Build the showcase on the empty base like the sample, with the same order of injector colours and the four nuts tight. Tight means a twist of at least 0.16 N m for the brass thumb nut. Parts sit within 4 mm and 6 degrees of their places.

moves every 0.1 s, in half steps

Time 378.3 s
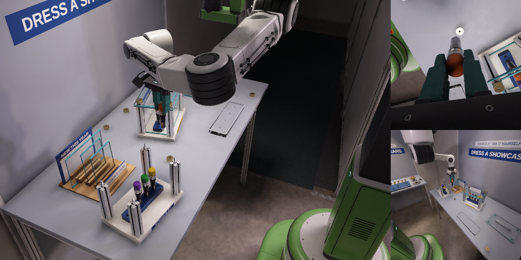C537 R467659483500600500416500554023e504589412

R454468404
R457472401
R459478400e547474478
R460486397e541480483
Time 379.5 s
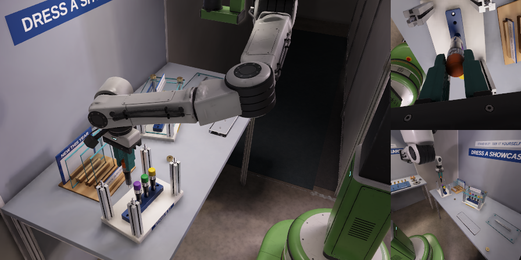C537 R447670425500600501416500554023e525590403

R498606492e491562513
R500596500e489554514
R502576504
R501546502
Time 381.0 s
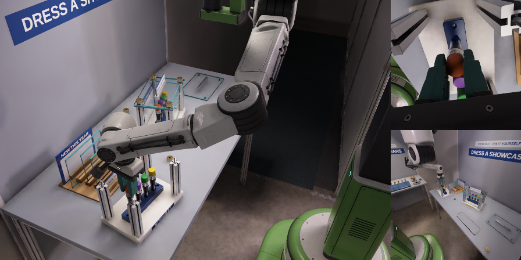C537 R447693424500600500415500553023e522605407

R500510500
R500508500
R501508502
R500508500
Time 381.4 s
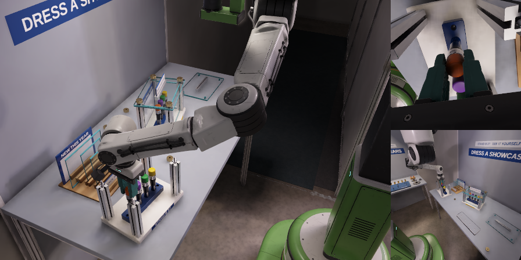C537 R447695424500600500415500553023e522606407

R500510500
R502510499
R502508499
hold
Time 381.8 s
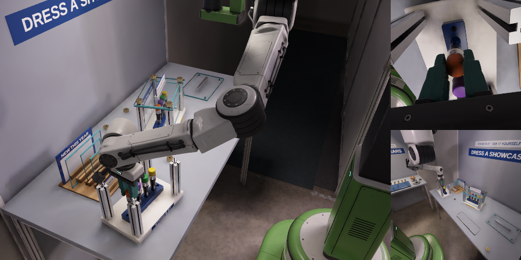C537 R447698424500600500415500553023e522608408

hold
R500502500498500501511
hold
hold
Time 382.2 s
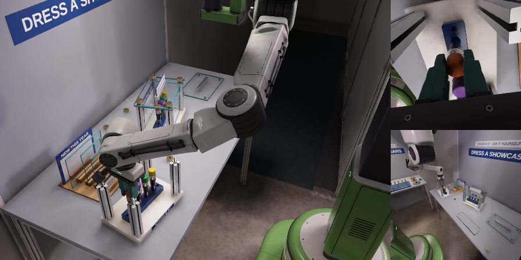C537 R447698424500600500415500553025e522607408

R500502500500500500500
hold
hold
R500490500
R500470500
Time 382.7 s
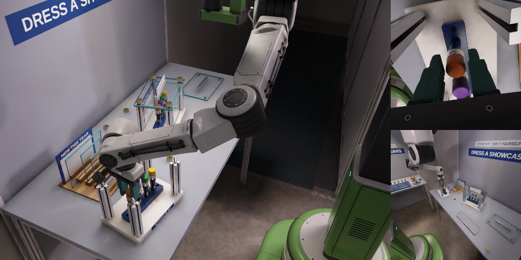C537 R447697424500600500415500553034e522607408

R504448498
R509432496e514454482
R517424490
R528424484
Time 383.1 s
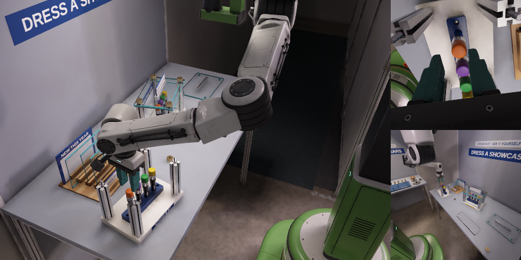C537 R449684423500600500415500553034e525599404

R532432483
R528444484
R520462490
R509482496
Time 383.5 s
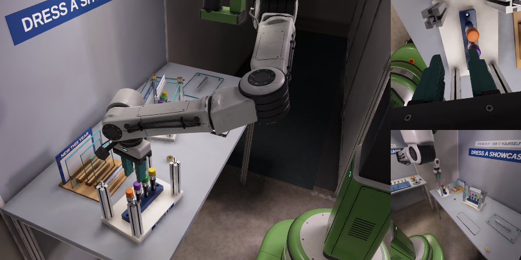C537 R455672420500600500415500553034e532592401

R502496499
hold
hold
B502500500
B508501500
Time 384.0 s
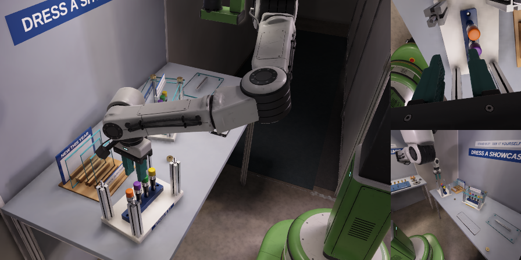C537 R455672420500600500415500553034e532592401

B517501500
B526501500
B531502500
B533502500
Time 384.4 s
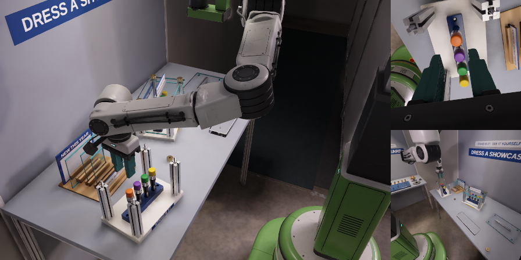C537 R445672424500600500415500553034e522592405

B532502500
B528502500
B521502499
B512501500
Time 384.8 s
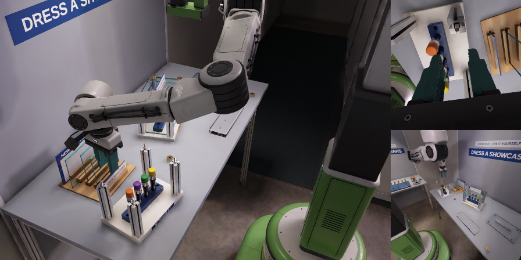C537 R433672428500600500415500553034e511592409

hold
hold
hold
hold
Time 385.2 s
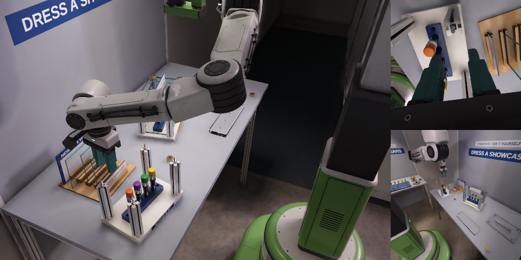C537 R432672428500600500415500553034e510592410

hold
hold
R492478506500500500494
R481460516500498500500
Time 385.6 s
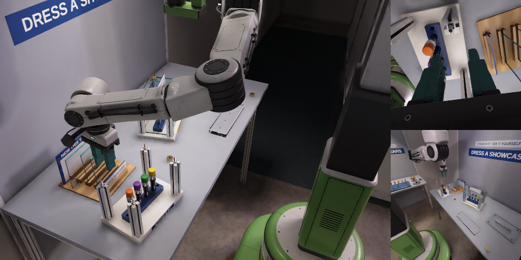C537 R431669429500600500415500553034e510591410

R456464532500496500500
R435482549500494500500
R424494559500494500500e417500526
R422498560500494500500e414500533
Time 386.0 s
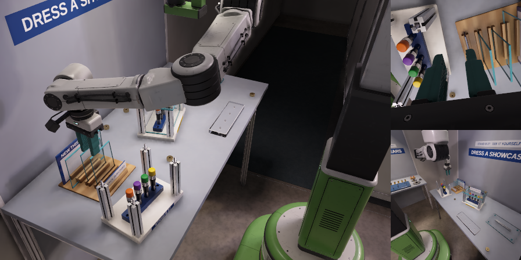C537 R417665440500600500413500549028e497590413

R421498558500494500500e416504538
R422500560500494500500e416504542
R422498560500494500500e421508547
R421498558499494503500e425524552
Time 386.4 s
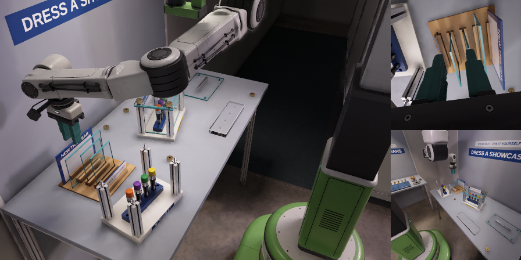C537 R401665452501600500411500545028e478591422

R421498558499494503500e429524556
R426500558500494500500e429512561
R435498549500496500500
R449498538500496500500
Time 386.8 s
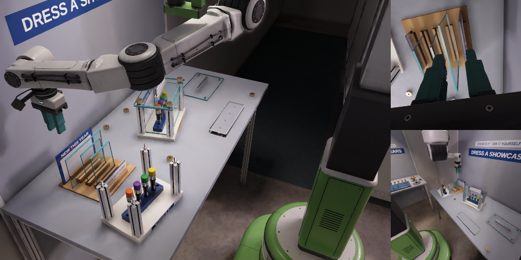C537 R386665463501600500409500542028e464594435

R473500522
hold
hold
hold
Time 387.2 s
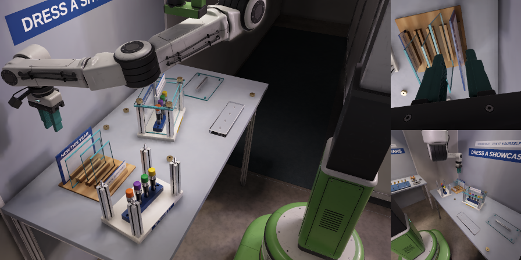C537 R383665465501600500409500541028e460594439

hold
R506516513
R512536525
R517552536499500503500
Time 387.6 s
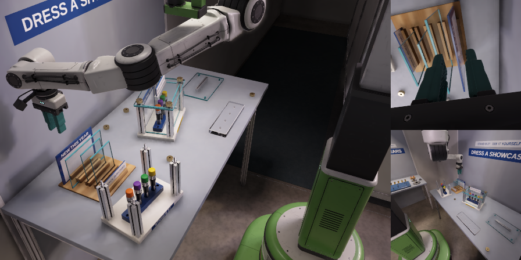C537 R385670469500600500409500541028e461597439

R519558540
R518560542500498500500
R517562541e498526514
R514566529
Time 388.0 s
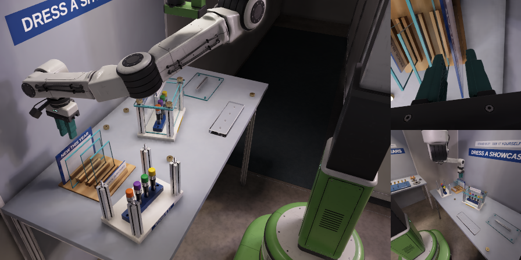C537 R389683477500600500409500540028e461604441

R509566518
R504556509
R502542504
R500522500
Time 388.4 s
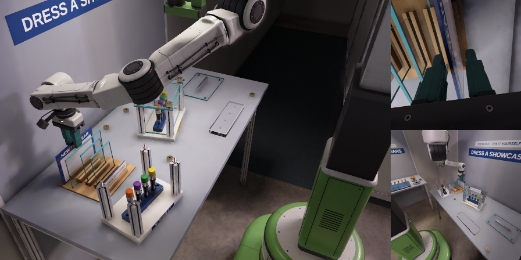C537 R390695479500600500409500540028e461610445

hold
hold
hold
R500500500
R500500500500500500472
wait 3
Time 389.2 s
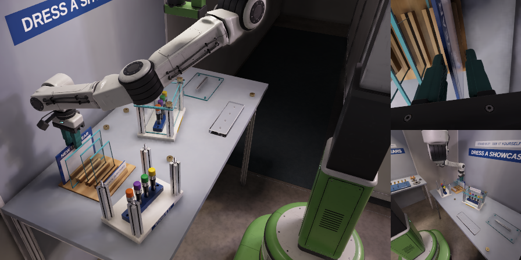C537 R390695479500600500409500540024e461611445

hold
hold
hold
hold
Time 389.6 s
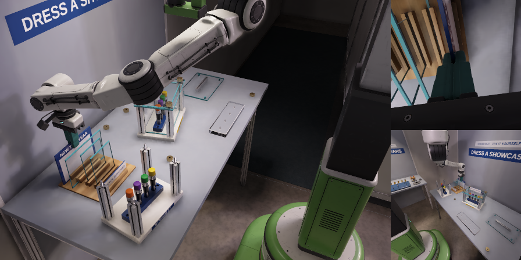C537 R390695479500600500409500540003e461611445

R502494499
R502470499
R500438500
R502410499e501450475
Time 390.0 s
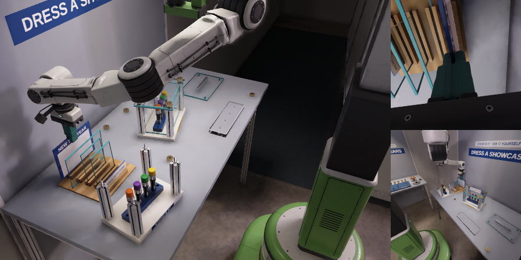C537 R390686479500600500409500540003e461608443

R505396497e502440472
R508388494500502500500e506440471
R514390491e510442471
R527396483500502500500e521452465
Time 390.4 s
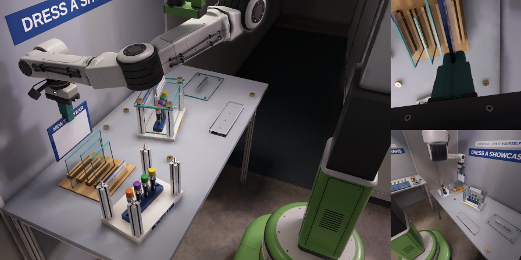C537 R392663477499600500409499541003e462595437

R542406471500504500500e537472458
R562428457e557498448
R577450448499506498500
R587468441499508498500
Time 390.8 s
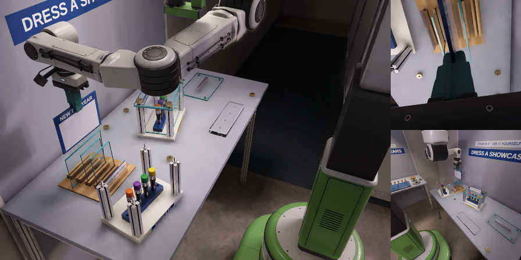C537 R406649468499600499411500545003e474592426

R590476439502508499500
R592482438502508499500
R592484438500508500500e601488452
R592484438499508498500
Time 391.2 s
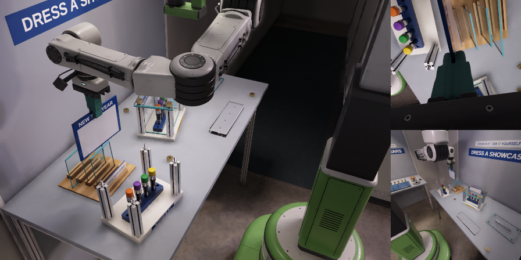C537 R425645455499600499413499550003e494591414

R590488439499506498500
R582508445502506499500
R567530455502506499500
R539546475
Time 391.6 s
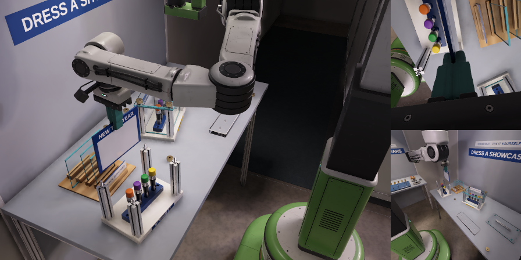C537 R441648444499600500415499553003e515592409

R514550491e514518502
R502532499e502512504
Re501506502
hold
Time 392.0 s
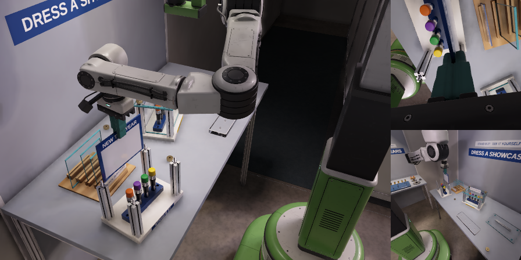C537 R442654443500600500416500554003e517595409

R500500500
hold
R500504500
R502508499
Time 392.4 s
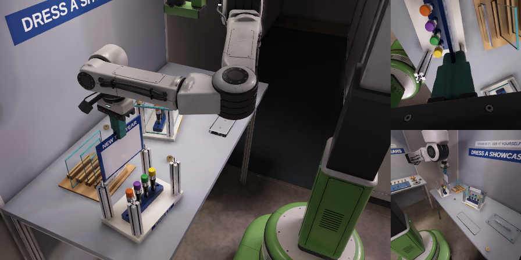C537 R442655443500600500416500554003e517596409

R502510499
R500508500
R500508500
R501508502
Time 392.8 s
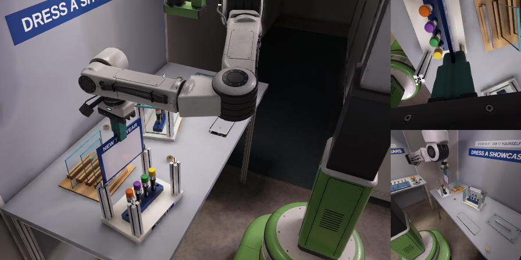C537 R442657443500600500416500554003e517597409

R501508502
R500506500
hold
R500500500
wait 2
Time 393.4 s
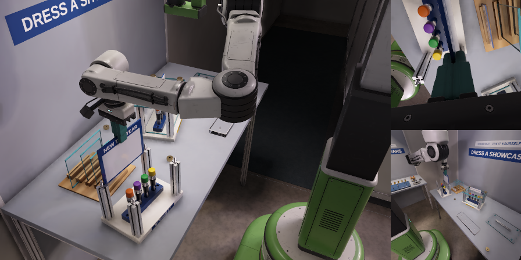C537 R442658443500600500416500554003e517598409

R500520500
R500542500
R502560499499500498500
R502568499e499528507
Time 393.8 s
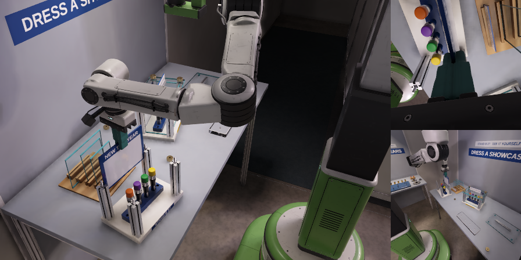C537 R442666443500600500415500553003e517602410

R501574502
R500574500
R500572500
R500566500
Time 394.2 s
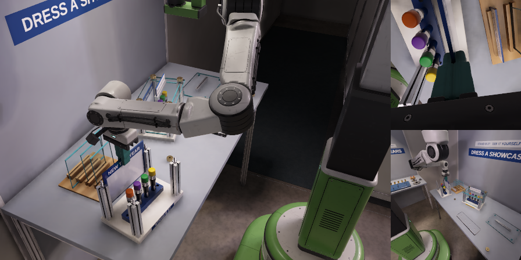C537 R442682443500600500416500553003e517610413

R501552502
R500536500
R500520500
R500510500
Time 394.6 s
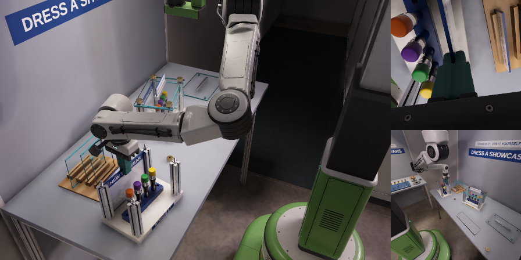C537 R442691443500600500416500554003e517615415

hold
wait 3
R500498500500500500525
hold
hold
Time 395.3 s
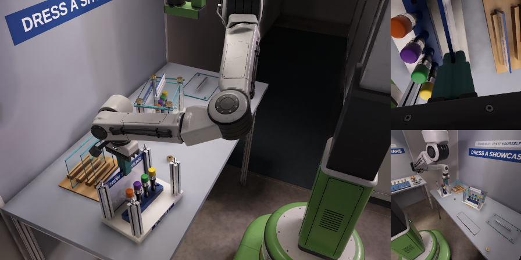C537 R442692443500600500416500554003e517615415

hold
hold
hold
hold
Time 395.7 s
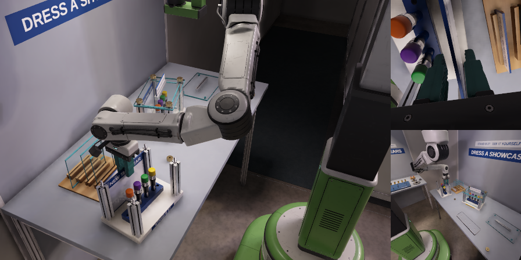C537 R442692443500600500416500554028e517615415

hold
R500496500
R500474500
R498450501
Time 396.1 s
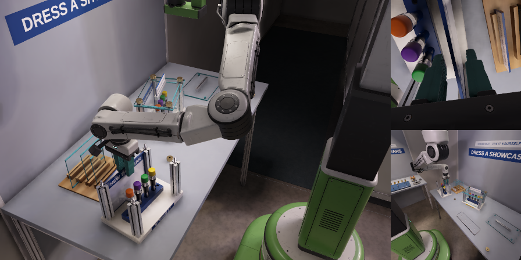C537 R442690443500600500416500554028e517614414

R483432506
R464430513500496500500
R437444521500494500500
R418464528500494500500e416482514
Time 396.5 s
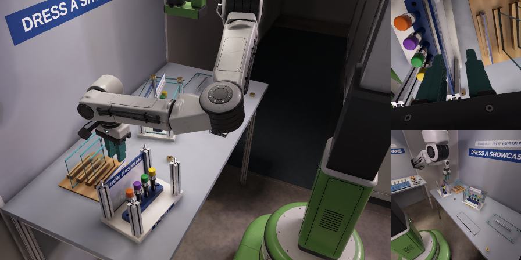C537 R434676446500600500414500552028e510608414

R408474531500492500500e407486523
R408476531500492500500e409488528
R410476530500492500500e411484532
R408476531501492502500
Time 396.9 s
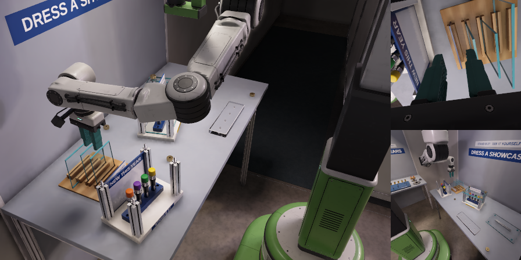C537 R415671452501600500412501547028e490605419

R408474531499492503500
R412476529498494501500
R425480525500494500500
R441484520
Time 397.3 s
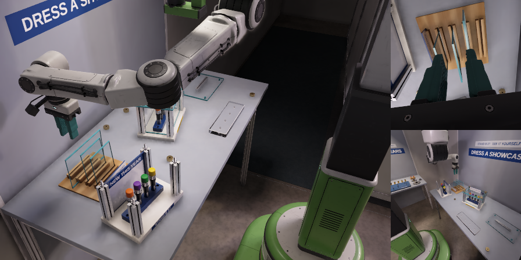C537 R396666459501600500409501542028e473602429

R468490511499498503500
hold
hold
hold
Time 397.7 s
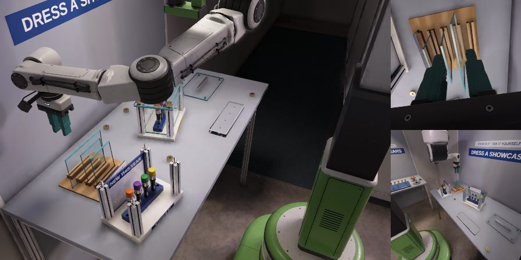C537 R392665460500600499409500541028e470601431

R500500500
hold
R503510507
R510528522
R516544534e501520506
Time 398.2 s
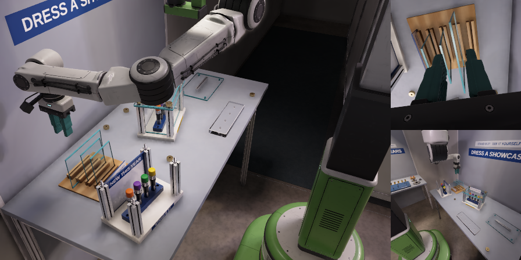C537 R393668462500600500409500541028e470603432

R518552542
R520558546
R522562545502498499500
R518562538
